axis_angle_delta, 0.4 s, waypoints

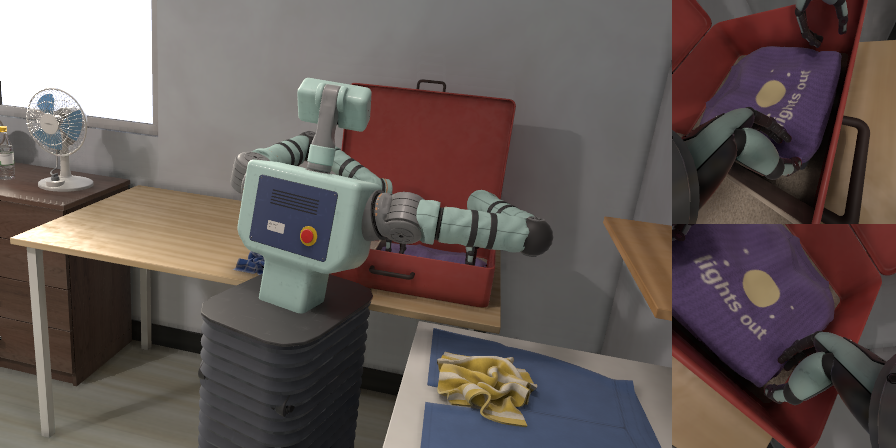R 442 -310 97, -39 -12 -91, 88 26 -41, 33, tips 12 18 105, 18 65 106, 3 64 105. L 380 -94 99, -39 -12 -91, -88 34 33, 30, tips 13 -23 104, 18 -59 105, 3 -71 105. Base. Camera -1223 -791 748, 83 47 -31, 51 -86 8

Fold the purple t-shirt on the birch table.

right position: 1.9 0.5 6.8; rotation: 0.29 -0.96 -0.02 7.2; gripper: 3.9; thumb: 0.0 -0.5 0.0; index: 0.0 -0.1 0.0; middle: 0.0 0.2 0.0
left position: 1.8 0.6 6.8; rotation: 0.30 -0.95 -0.02 7.3; gripper: 4.0; thumb: 0.0 1.0 0.1; index: 0.0 -0.6 0.1; middle: 0.0 0.5 0.0
base: 0.0 0.0 0.0
